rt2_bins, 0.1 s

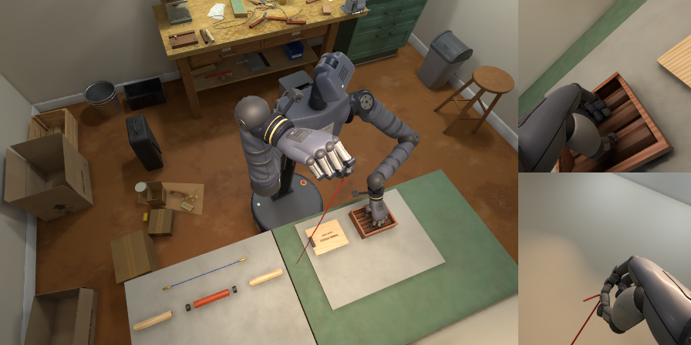R 498 -320 1704, 77 28 -57, 54 20 82, 0, tips 17 41 107, 19 51 108, 6 45 63, -10 43 56, -22 42 51. L 474 111 890, 0 0 -100, -99 16 0, 30, tips 15 -24 123, 21 -69 126, 4 -69 125, -13 -68 122, -27 -66 109. Base. Camera 647 -580 2170, -44 23 -87, 47 88 0

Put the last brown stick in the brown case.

0 128 128 128 128 128 128 254 128 128 128 128 128 128 128 128 128 128 128 128 128 128 128 128 128 134 128 128 128 175 128 127 129 128 128 128 128 128 128 128 128 128 128 128 128 128 128 128
